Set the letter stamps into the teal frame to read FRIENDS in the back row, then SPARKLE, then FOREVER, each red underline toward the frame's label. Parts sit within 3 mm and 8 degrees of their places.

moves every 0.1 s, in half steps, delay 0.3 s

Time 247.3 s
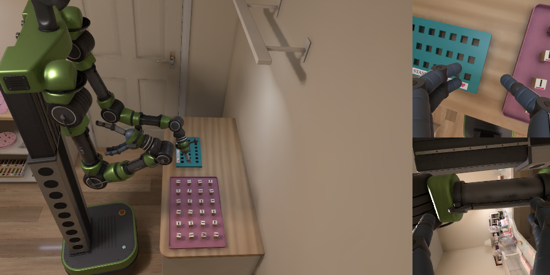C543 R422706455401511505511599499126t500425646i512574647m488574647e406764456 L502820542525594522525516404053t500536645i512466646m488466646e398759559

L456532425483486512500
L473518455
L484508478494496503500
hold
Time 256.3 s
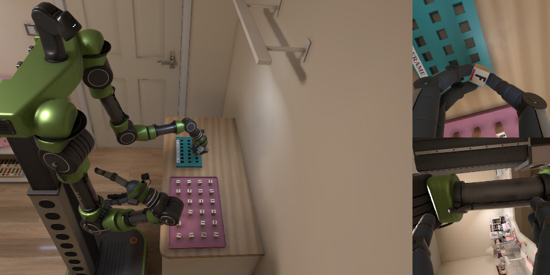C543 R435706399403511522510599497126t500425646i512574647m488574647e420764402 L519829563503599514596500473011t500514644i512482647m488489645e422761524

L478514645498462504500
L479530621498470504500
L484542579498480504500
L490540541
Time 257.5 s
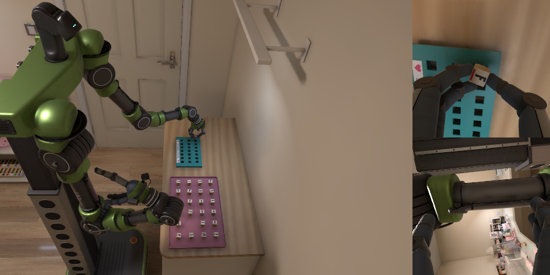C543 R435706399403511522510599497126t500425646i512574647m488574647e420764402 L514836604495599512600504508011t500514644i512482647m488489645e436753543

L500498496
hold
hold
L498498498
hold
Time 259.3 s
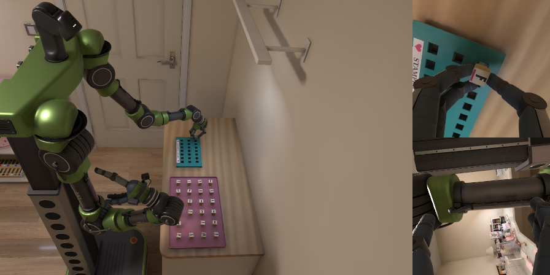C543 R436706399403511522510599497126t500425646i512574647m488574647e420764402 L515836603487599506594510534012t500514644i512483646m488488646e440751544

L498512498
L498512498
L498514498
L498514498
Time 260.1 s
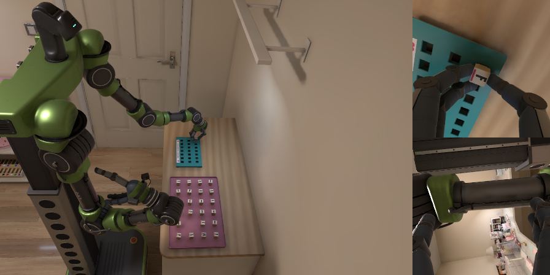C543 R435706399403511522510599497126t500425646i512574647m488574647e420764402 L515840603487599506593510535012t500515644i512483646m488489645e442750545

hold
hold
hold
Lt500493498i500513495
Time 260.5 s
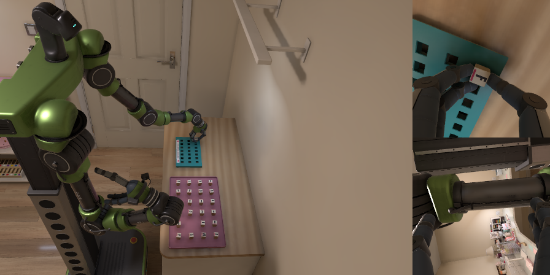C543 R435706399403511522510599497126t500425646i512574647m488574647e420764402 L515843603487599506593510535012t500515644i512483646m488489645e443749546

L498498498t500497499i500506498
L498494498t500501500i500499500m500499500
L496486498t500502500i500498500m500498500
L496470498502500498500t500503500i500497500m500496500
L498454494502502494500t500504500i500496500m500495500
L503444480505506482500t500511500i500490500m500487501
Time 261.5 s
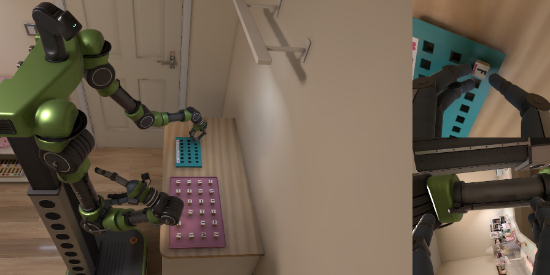C543 R436706399403511522510599497126t500425646i512574647m488574647e420764402 L515837602491599508594506534023t500521645i512477646m488483645e439752542

L521490405507514452500
L522496389507512450500
L519498377505510450500
L512500363505506454500
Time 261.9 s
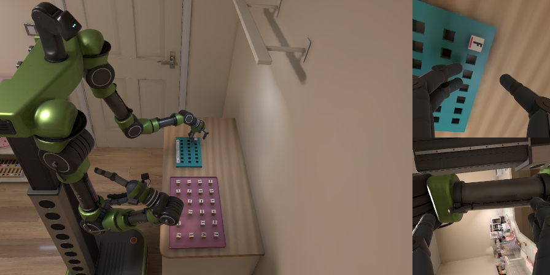C543 R435706399403511522510599497126t500425646i512574647m488574647e420764402 L518832592514598513595483525051t500535646i512466646m488467646e425760531

L506498357504500458500
L496496354500496466500
L486496353499492474500
L480492355497492478500
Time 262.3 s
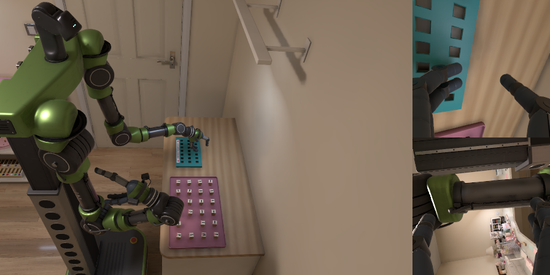C543 R435706399403511522510599497126t500425646i512574647m488574647e420764402 L523831573541590515588457518052t500535646i512466646m488466646e413763521

L476488355497494482500
L474486359495494486500
L468490362494494494500
L460500364492492506500
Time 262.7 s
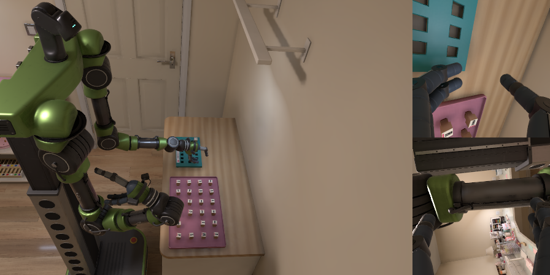C543 R435706399403511522510599497126t500425646i512574647m488574647e420764402 L522831550555582517579443521052t500535646i512466646m488466646e400764514

L450508367489494519500
L444512367488494529500
L438512367484496537500
L439508371484500543500
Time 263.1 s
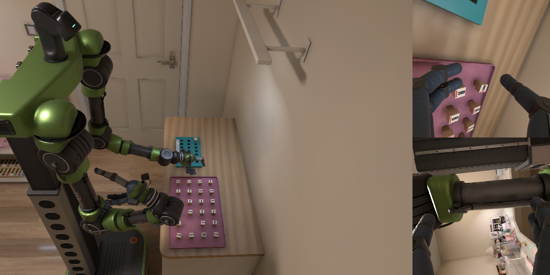C543 R435706399403511522510599497126t500425646i512574647m488574647e420764402 L518829527558579517575439525052t500535646i512466646m488466646e392764515

L437504379485504547500
L442502391485510549500
L446500401485514549500
L451504413487518549500
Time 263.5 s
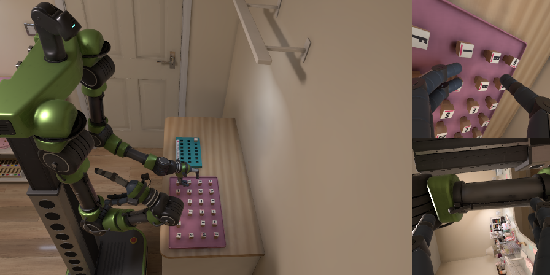C543 R435706399403511522510599497126t500425646i512574647m488574647e420764402 L509831506543589513583455532052t500535646i512466646m488466646e392764518

L456510422489520547500
L465518440492518540500
L473524455494516530500
L483522475
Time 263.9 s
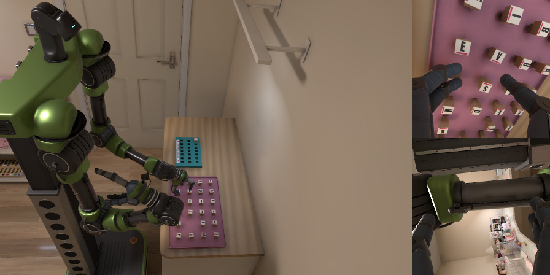C543 R435706399403511522510599497126t500425646i512574647m488574647e420764402 L499832489519598504594481529052t500535646i512466646m488466646e396764518

hold
L496504496498502504500
hold
hold
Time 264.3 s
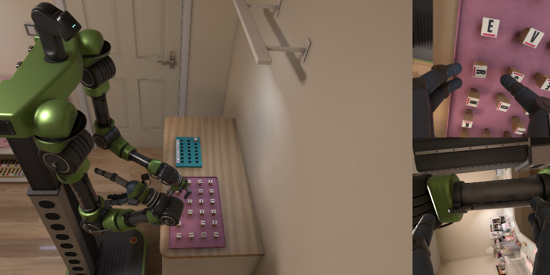C543 R436706399403511522510599497126t500425646i512574647m488574647e420764402 L494835481500600500598500520052t500535646i512466646m488466646e401764515

hold
L500512502t500492500i500507500m500507500
L500526504t500488500i500512500m500512500
L500534504t500488500
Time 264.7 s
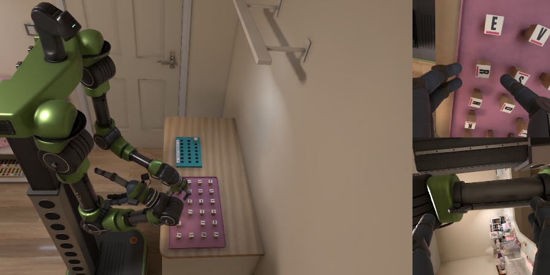C543 R435706399403511522510599497126t500425646i512574647m488574647e420764402 L494836480498600500598502519052t500535646i512466646m488466646e402764515

L500532504t500487500i500512500m500512500
L500522502500500498500t500492500i500511500m500511500
L498514502t500496499i500503500m500502500
Lt500497500i500502500m500502500
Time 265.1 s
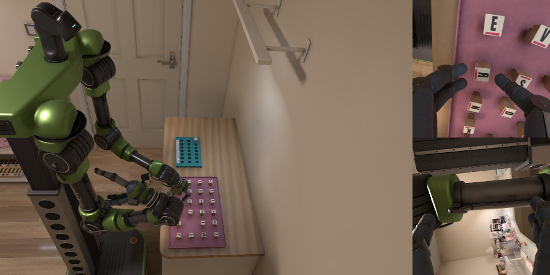C543 R435706399403511522510599497126t500425646i512574647m488574647e420764402 L494839480498600500598502519033t500525646i512475646m488475646e402764514

Lt500495498i500502499m500502499
Lt500490497i500507498m500507498
Lt500487494i500510496m500511496
L498496500t500488495i500510496
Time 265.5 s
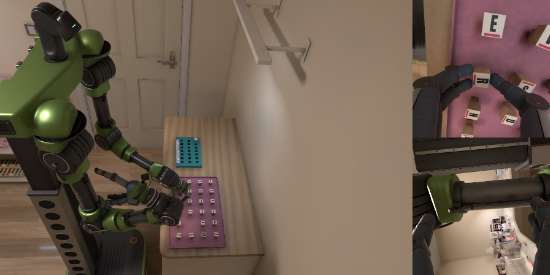C543 R435706399403511522510599497126t500425646i512574647m488574647e420764402 L494842481499600500598501519020t500519645i512481647m488481647e403764514

L498488500i500510497
L500466502t500489496
L502446506500498496500
L511432521501494484500
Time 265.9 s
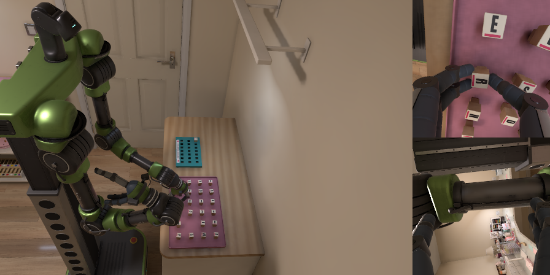C543 R435706399403511522510599497126t500425646i512574647m488574647e420764402 L494842481499600500598501519017t500516644i512482646m488482646e403764514

L522432539502488472500
L531448558506486462500
L540468570508486456500
L545484584509488453500
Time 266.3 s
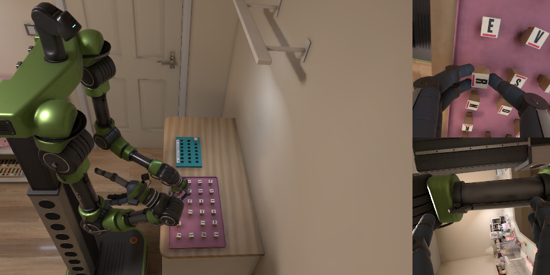C543 R436706399403511522510599497126t500425646i512574647m488574647e420764402 L495836482501600500598499520017t500516644i512482646m488482646e401764515

L549492591509490451500
L552498603511494453500
L554500613514500455500
L553500623516504461500
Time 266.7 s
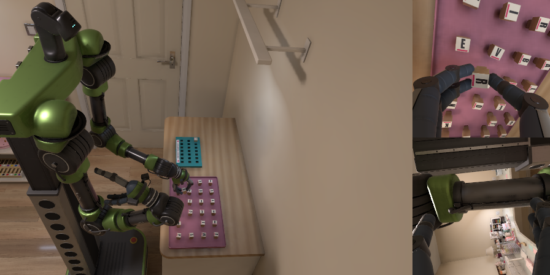C543 R435706399403511522510599497126t500425646i512574647m488574647e420764402 L502829492523597504593477527017t500516644i512482646m488482646e394764518

L551500629516506465500
L548498634515508473500
L541496632513510481500
L528496615509510489500
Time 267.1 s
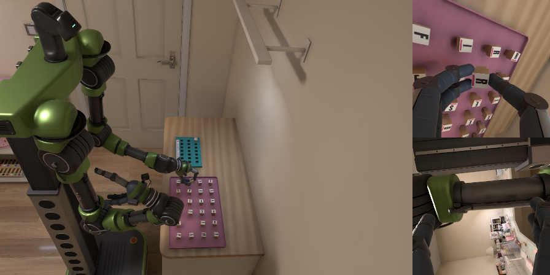C543 R435706399403511522510599497126t500425646i512574647m488574647e420764402 L511828510546588511584453527017t500516644i512482646m488482646e390763517

L517498591506508496500
L512500573504506502500
L512498565504506502500
L512498571506506502500
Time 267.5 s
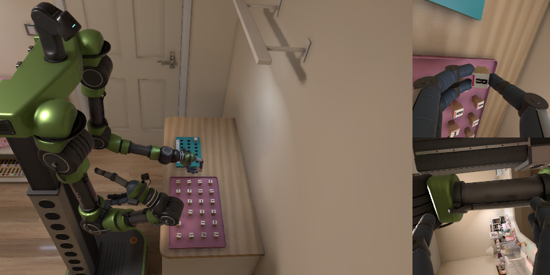C543 R435706399403511522510599497126t500425646i512574647m488574647e420764402 L519828530558581514578441519017t500516644i512482646m488482646e392764514

L513500589506510504500
L512502609506512508500t500490497i500511496m500511496
L507502628505514516500
L502502636501514526500
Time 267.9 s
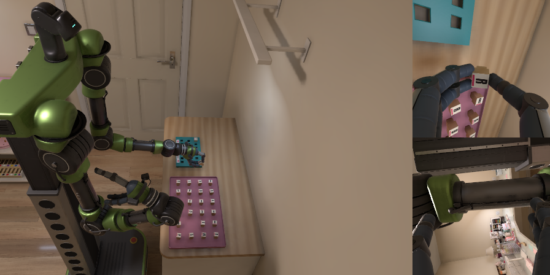C543 R435706399403511522510599497126t500425646i512574647m488574647e420764402 L521828542558581513579441514017t500516644i512482646m488482646e396764513

L492500639500514536500
L483500633498512544500
L477500621497510548500
L474498608495504550500
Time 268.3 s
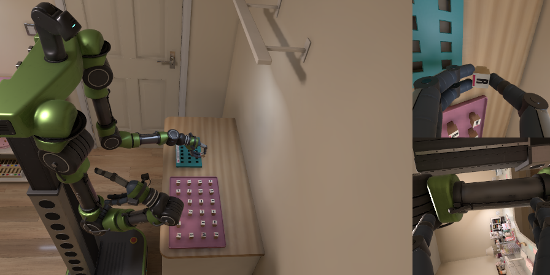C543 R435706399403511522510599497126t500425646i512574647m488574647e420764402 L523828560553584511584446507017t500517645i512483646m488483646e406764516

L473500596493500550500
L475504586491496551500
L476516575491492549500
L478528563490490545500
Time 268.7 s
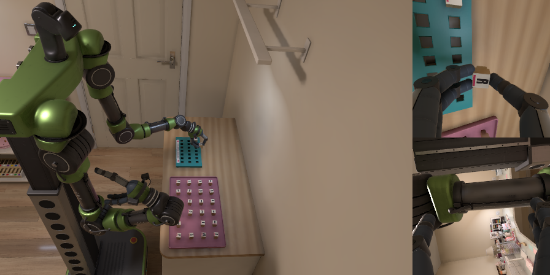C543 R435706399403511522510599497126t500425646i512574647m488574647e420764402 L521829580532595507595468502017t500517645i512483646m488483646e418762526

L484538543492492535500
L489542525495494520500
L495532510
L496516502500498504500
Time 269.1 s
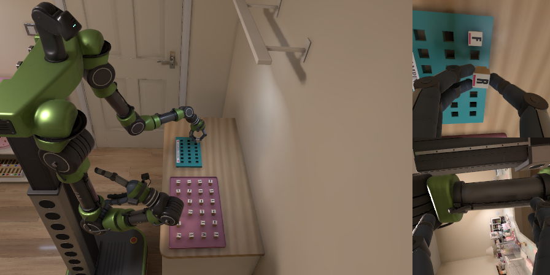C543 R435706399403511522510599497126t500425646i512574647m488574647e420764402 L516832593505600502600495506017t500517645i512483646m488483646e430757538

L496504498
hold
hold
hold
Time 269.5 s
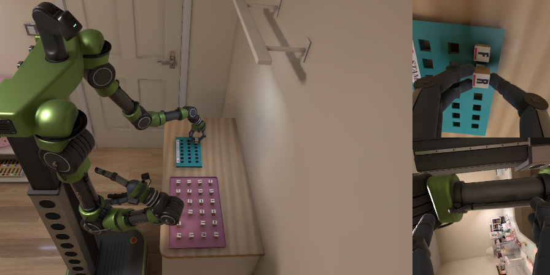C543 R436706399403511522510599497126t500425646i512574647m488574647e420764402 L515838597496600499600504508017t500517645i512483646m488483646e436753543

L498500498500500496500
L496504496502500494500
L496506494504500492500
L496510494
L498512496
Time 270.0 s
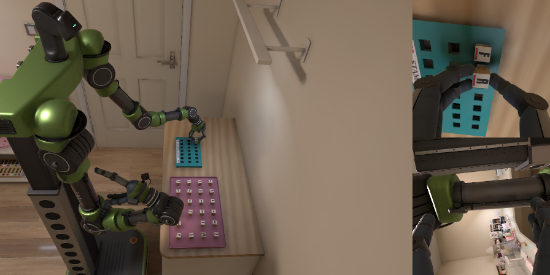C543 R435706399403511522510599497126t500425646i512574647m488574647e420764402 L515838596496600500600504509017t500517645i512483646m488483646e436753543

L498512498
L498514500
L498514500
L498514500
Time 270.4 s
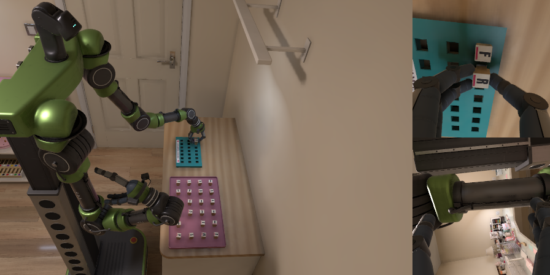C543 R435706399403511522510599497126t500425646i512574647m488574647e420764402 L514839596499600501600501509017t500517645i512483646m488483646e435754542

L498512498
L498510498
hold
hold
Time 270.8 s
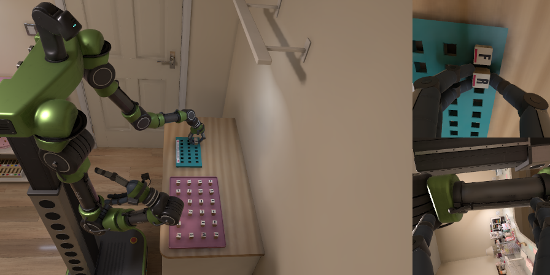C543 R436706399403511522510599497126t500425646i512574647m488574647e420764402 L514842596499600501600501509017t500517645i512483646m488483646e436754542

hold
hold
L498498498t500494498i500505498m500506498
L498496498t500499500i500501500m500501500
L498492498t500501500i500499500m500499500
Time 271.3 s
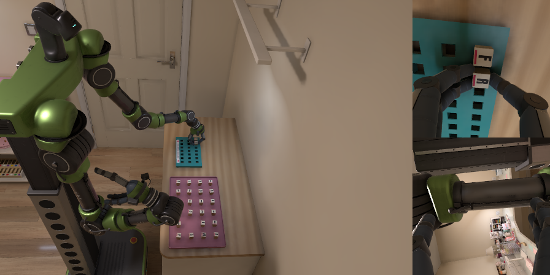C543 R435706399403511522510599497126t500425646i512574647m488574647e420764402 L514843596499600501600500509017t500517645i512483646m488483646e436753543

L498486500t500503500i500497500m500497500
L498468498500500498500t500504500i500496500m500496500
L498450494502500494500t500508500i500493500m500493500
L505442482507504482500t500516500i500485500m500485500
L510444469512506469500i500487500m500487500
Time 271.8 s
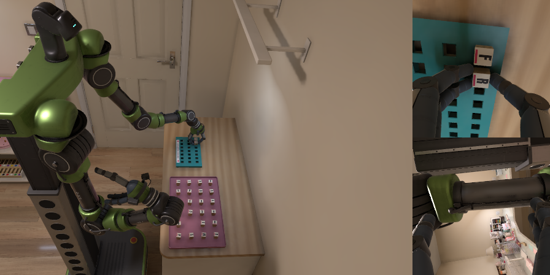C543 R436706399403511522510599497126t500425646i512574647m488574647e420764402 L514842596499600501600501509022t500519645i512481646m488481646e436754543

L518458457514508459500t500509500
L521472449515506453500
L525484439515502451500
L524494431515498451500
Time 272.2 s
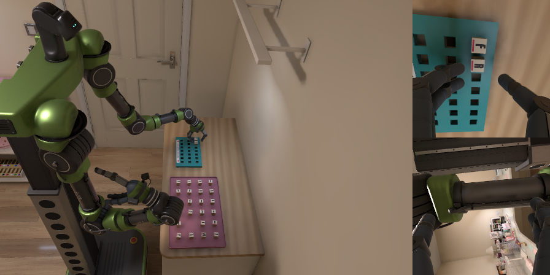C543 R435706399403511522510599497126t500425646i512574647m488574647e420764402 L516834593510599505599490506049t500534646i512468646m488468646e429757537

L524498421513492453500
L521498413512486455500
L513496407512482463500
L504492402510478471500
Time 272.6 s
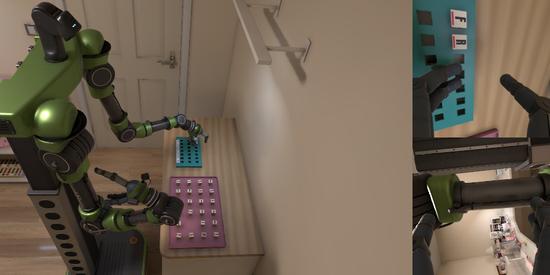C543 R435706399403511522510599497126t500425646i512574647m488574647e420764402 L521831584536592513593464503052t500535646i512466646m488466646e419762527

L494492388509472481500
L487492375505470490500
L479496371502470500500
L471500377497474510500
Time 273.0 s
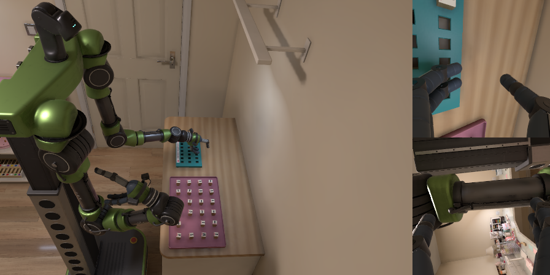C543 R435706399403511522510599497126t500425646i512574647m488574647e420764402 L524830569552582523583445509052t500535646i512466646m488466646e409764519

L463506384491478523500
L460510386488484533500
L458510388482492541500
L458506390480498545500
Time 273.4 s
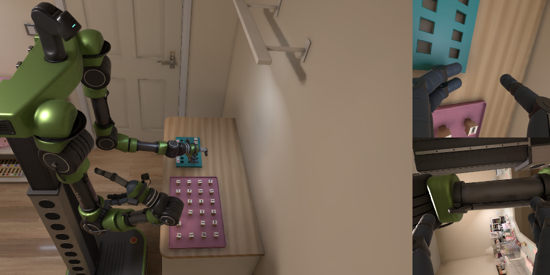C543 R435706399403511522510599497126t500425646i512574647m488574647e420764402 L521829549547582532581445521052t500535646i512466646m488466646e401764514

L460502400479504547500
L461502408479510547500
L465506418478514545500
L470512428480518543500
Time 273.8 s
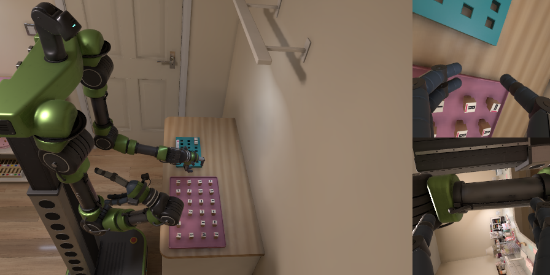C543 R435706399403511522510599497126t500425646i512574647m488574647e420764402 L515831531527592527589465530053t500535646i512465646m488465646e400764515

L477520445484516535500
L482526463487514527500
L489520479491508517500
L493512490
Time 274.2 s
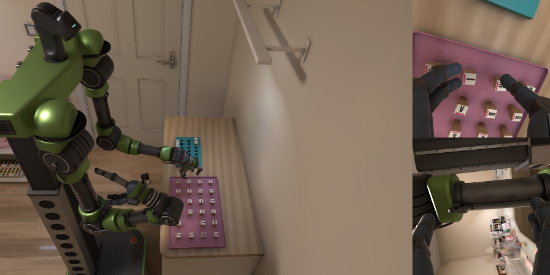C543 R435706399403511522510599497126t500425646i512574647m488574647e420764402 L509833518505599516596491525053t500535646i512465646m488465646e404764514

hold
hold
hold
hold
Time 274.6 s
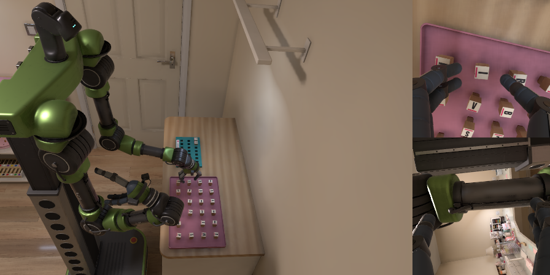C543 R436706399403511522510599497126t500425646i512574647m488574647e420764402 L507836514496599511598502521053t500535646i512465646m488465646e407764514

hold
L498500502
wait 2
L498512502502500500500t500491500i500508500m500508500
L498526504t500488500i500512500m500512500
L498532504t500488500i500512500
L498532502t500487500i500512500m500512500
